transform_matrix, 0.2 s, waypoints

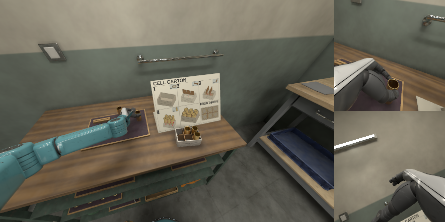R 426 3 592, 34 90 -26, 91 -25 34, 96, tips 15 -12 123, 21 106 124, 4 106 125. L 620 264 78, 70 -42 -59, -52 -85 -1, 16, tips 15 -24 124, 16 -67 125, 6 -44 72. Base. Camera 153 12 544, 73 10 -67, 14 -99 0
right matrix: -0.242 0.907 0.345 0.426 0.354 -0.248 0.902 0.003 0.903 0.340 -0.261 0.592; gripper: 0.096; thumb: 0.015 -0.012 0.123; index: 0.021 0.106 0.124; middle: 0.004 0.106 0.125
left matrix: 0.497 -0.519 0.696 0.620 -0.311 -0.855 -0.415 0.264 0.810 -0.011 -0.586 0.078; gripper: 0.016; thumb: 0.015 -0.024 0.124; index: 0.016 -0.067 0.125; middle: 0.006 -0.044 0.072
base: 0.000 0.000 0.000

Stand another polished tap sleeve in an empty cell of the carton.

right matrix: -0.242 0.907 0.345 0.426 0.354 -0.248 0.902 0.003 0.903 0.341 -0.261 0.592
left matrix: 0.471 -0.498 0.728 0.600 -0.385 -0.859 -0.338 0.256 0.793 -0.121 -0.597 0.109; gripper: 0.001; thumb: 0.016 -0.038 0.121; index: 0.017 -0.055 0.123; middle: 0.006 -0.044 0.069
